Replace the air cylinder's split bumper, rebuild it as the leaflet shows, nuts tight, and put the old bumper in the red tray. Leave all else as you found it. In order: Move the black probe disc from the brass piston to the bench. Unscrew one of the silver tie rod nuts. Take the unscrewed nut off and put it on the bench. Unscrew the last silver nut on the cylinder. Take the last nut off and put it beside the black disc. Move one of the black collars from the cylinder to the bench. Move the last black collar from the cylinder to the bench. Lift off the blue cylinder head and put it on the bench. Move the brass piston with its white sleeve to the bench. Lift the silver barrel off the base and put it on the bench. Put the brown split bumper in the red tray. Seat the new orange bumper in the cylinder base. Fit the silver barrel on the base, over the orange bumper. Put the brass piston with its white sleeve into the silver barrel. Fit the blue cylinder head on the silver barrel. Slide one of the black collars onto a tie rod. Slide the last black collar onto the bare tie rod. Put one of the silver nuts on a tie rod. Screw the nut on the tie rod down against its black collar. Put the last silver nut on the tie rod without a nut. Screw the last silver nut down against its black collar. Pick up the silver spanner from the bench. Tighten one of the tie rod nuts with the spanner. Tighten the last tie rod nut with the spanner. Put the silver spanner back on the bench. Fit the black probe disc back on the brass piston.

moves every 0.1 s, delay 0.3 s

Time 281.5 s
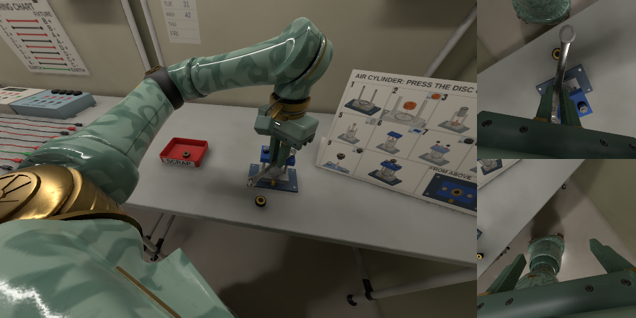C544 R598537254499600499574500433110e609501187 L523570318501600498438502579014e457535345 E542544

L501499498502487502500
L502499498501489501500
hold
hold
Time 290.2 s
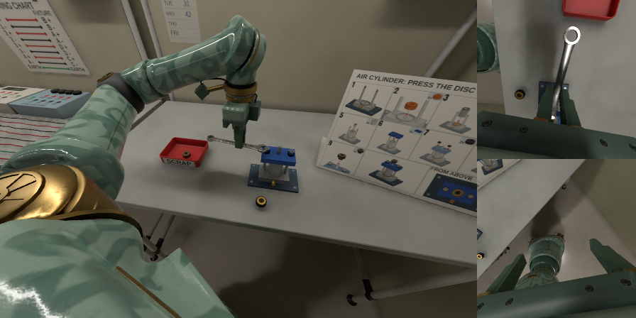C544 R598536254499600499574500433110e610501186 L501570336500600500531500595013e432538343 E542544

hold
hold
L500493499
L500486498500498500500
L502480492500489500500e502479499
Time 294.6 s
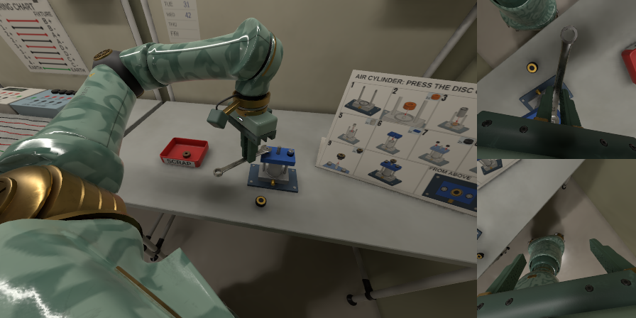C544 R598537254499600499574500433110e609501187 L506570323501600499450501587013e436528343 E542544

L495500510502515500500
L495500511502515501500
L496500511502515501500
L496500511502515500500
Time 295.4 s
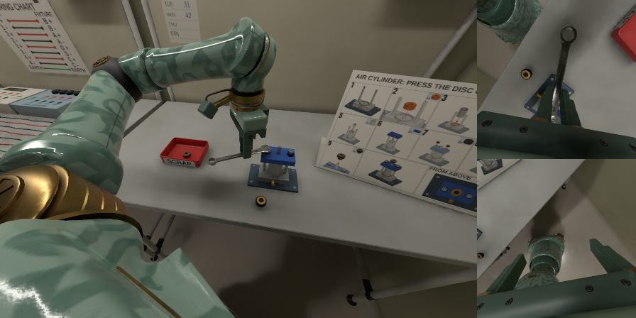C544 R598537254499600499574500433110e609501187 L504570327501600498476502597014e434531343 E542544

L498500511503513500500
L498500510
hold
L498500508503507500500
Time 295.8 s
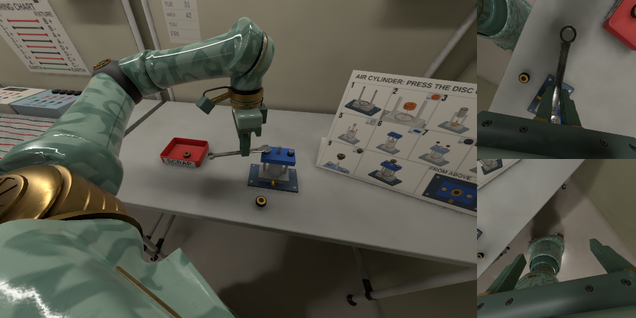C544 R598537254499600499574500433110e609501187 L504570329501600498489502599014e434532343 E542544

hold
hold
L500500502502495501500
L501500497502486501500
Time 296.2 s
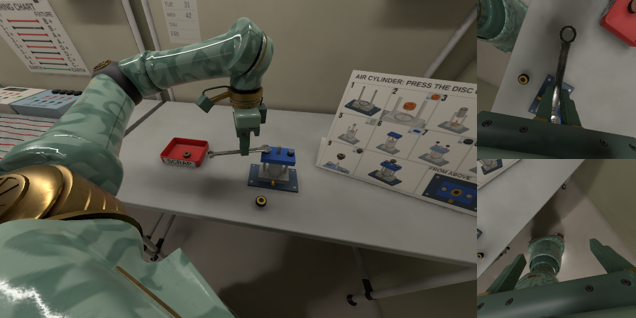C544 R598537254499600499574500433110e609501187 L504570329501600498491502600014e434532343 E542544

L501500496502488500500
hold
hold
hold
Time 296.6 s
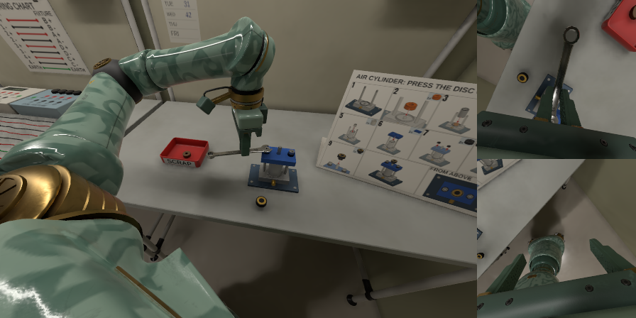C544 R599536254499600499574500433110e610501186 L504570328500600500480500598013e435531343 E542544

hold
L499499500
L497499499
L495499498
L495499497
L495499497
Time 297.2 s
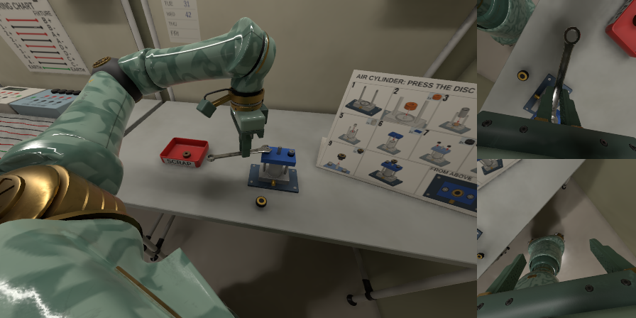C544 R598537254499600499574500433110e610501187 L504570327500600500478500598013e434531343 E542544

L495500497
L495500498
L496499498
L497499499
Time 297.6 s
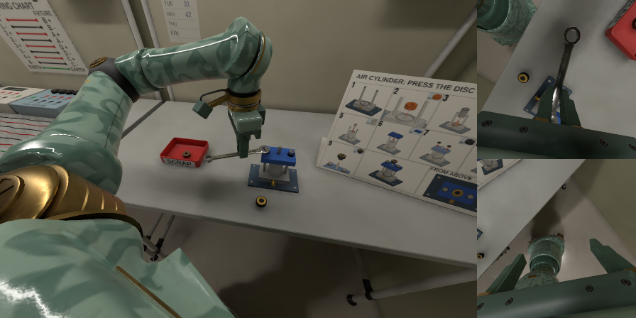C544 R598537254499600499574500433110e610501186 L502570326500600501478499597013e432531342 E542544

hold
hold
hold
L500491499
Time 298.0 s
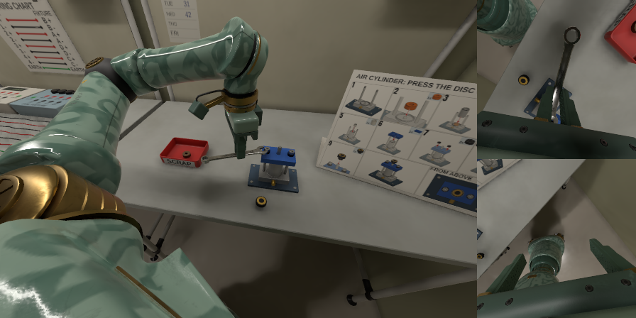C544 R599537254499600499574500433110e610501186 L501570326500600501477499597013e431531342 E542544

L499482500500497500500
L494473506500486500500
L489468512499473500500
L484474517499461500500
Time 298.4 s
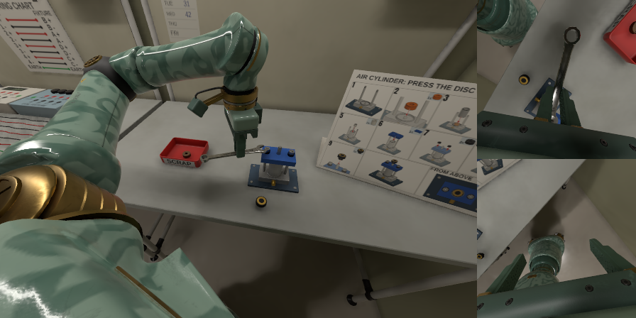C544 R598537254499600499574500433110e610501186 L501567326500600501476499597013e432529342 E542544

L481485521500454500500
L480494522500451500500
L480498523500451500500
L481500523500451501500
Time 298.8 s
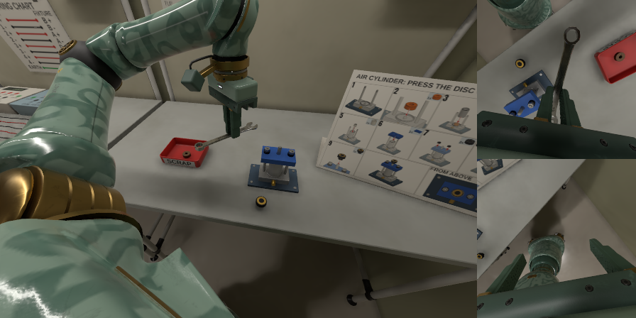C544 R599537254499600499574500433110e610501187 L495557333500600500430500571013e425523338 E542544

L481500522500451501500
L481499522500450501500
L480499522500450500500
L480500522500451500500
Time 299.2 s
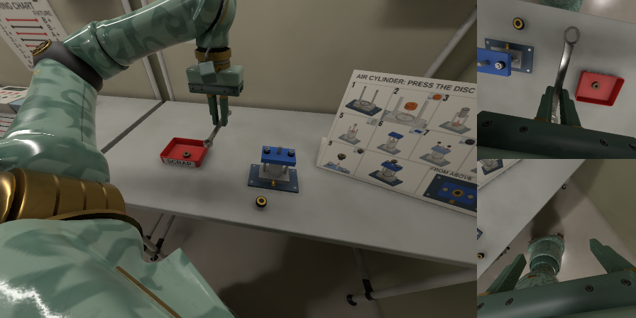C544 R598537254499600499574500433110e610501186 L486556343500600500400500506013e417523335 E542544

L480500522500451501500e489499493
L481501522500450501500
L481502522500451500500
L480506522500451500500
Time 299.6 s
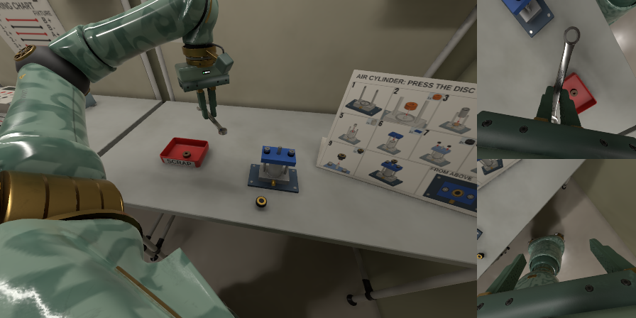C544 R598536254499600499574500433110e610501186 L478556353500600500422500437013e412524332 E542544

L480509522500451500500
L481512522500451500500
L481515522500451500500
L481518522500451501500
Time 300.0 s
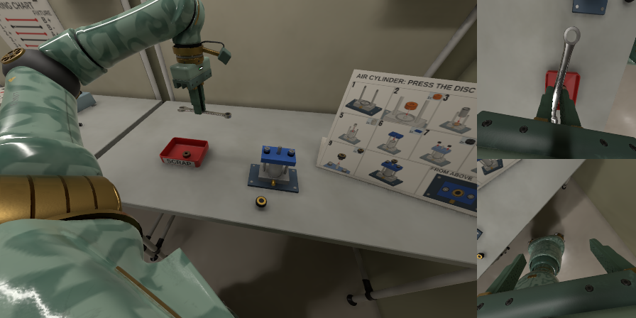C544 R598536254499600499574500433110e610501186 L470559362500600500484500401013e408526330 E542544

L481521521500451501500
L480521522500451500500
L480522522501451500500
L480522522501450500500
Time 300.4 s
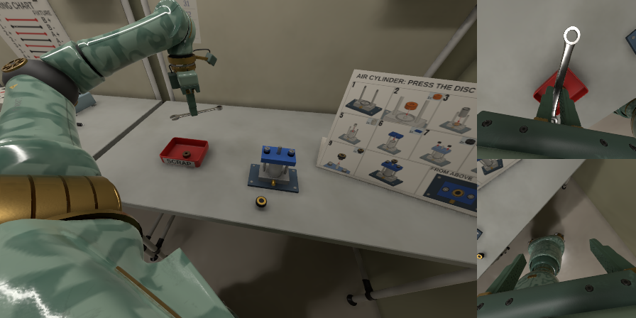C544 R598536254499600499574500433110e610501186 L462567372499600500554500416013e406530329 E542544

L481522522500451500500
L481521522500451500500
L481521522501451500500
L481521522501451500500
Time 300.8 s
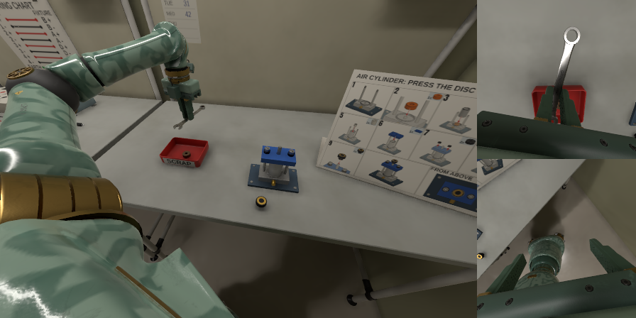C544 R598536254499600499574500433110e610501186 L453576382499600499597500474013e405533329 E542544

L481521522501451500500
L482521521501454499500
L484521519501459499500
L489518512501473500500
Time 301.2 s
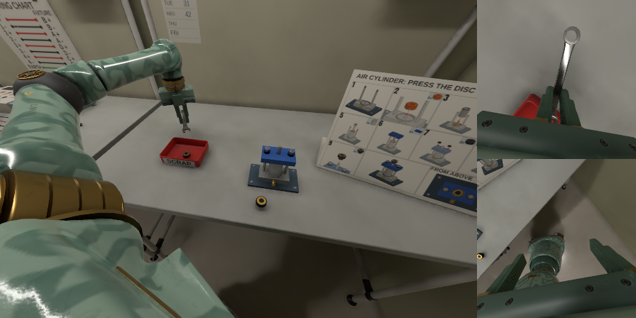C544 R598536254499600499574500433110e610501186 L445586391499600499589501546013e406534330 E542544

L495515506501487500500
L499508502501495500500
L500503500
hold
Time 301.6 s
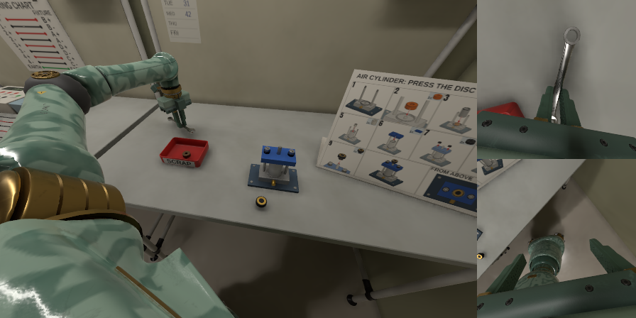C544 R598536254499600499574500433110e610501186 L440594397500600500562500578013e408535332 E542544

hold
L500502499
L500506499
L500508500
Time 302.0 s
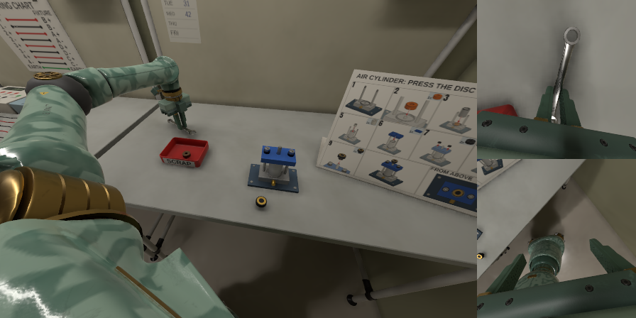C544 R598536254499600499574500433110e610501186 L440595397500600501561500579013e408535332 E542544

L500507500
L500504500
L500501499
hold
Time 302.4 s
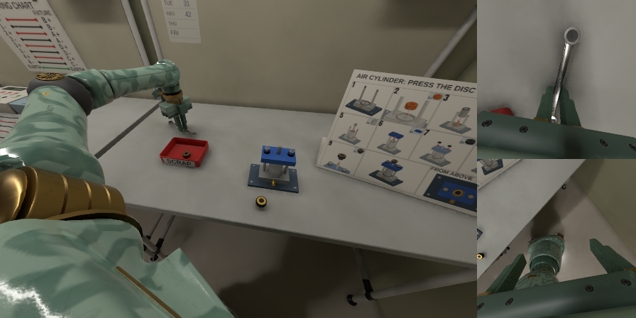C544 R598536254499600499574500433110e610501186 L440599397500600500561500579013e409536332 E542544

hold
L500500500500500500533
hold
hold
hold
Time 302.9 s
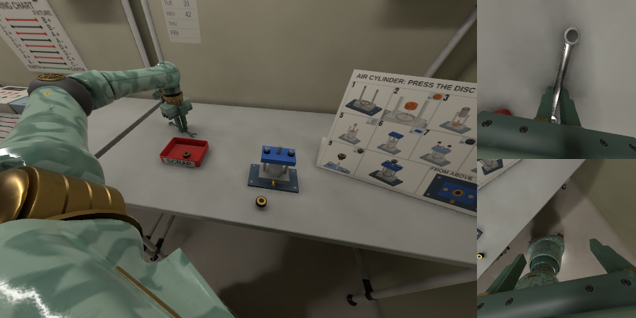C544 R598536254499600499574500433110e610501186 L441599397500600500561500579013e409536332 E542544

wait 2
L499498499
L500491499
L501483498500501500500
L506475492500504500500
